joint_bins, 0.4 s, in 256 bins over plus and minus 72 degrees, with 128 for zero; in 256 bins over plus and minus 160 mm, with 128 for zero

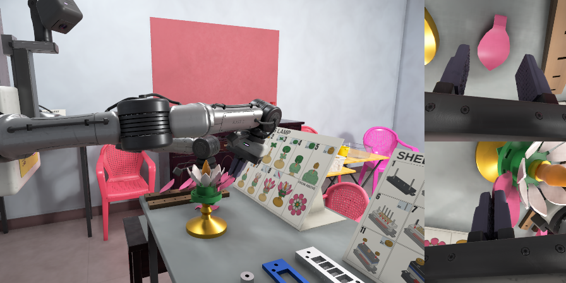R joints 97 29 -99 48 116 -107 -22, 634 -285 964, -37 19 -91, -61 69 39, 4. L joints 77 -10 -77 44 70 -91 31, 618 -100 829, 0 0 -100, 36 93 0, 59. Torso joints 225. Base. Camera 302 -934 1178, 37 91 -17, 93 -38 0

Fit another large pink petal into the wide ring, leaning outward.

128 128 128 127 128 128 127 0 128 128 128 128 128 128 128 160 128 128 128 128
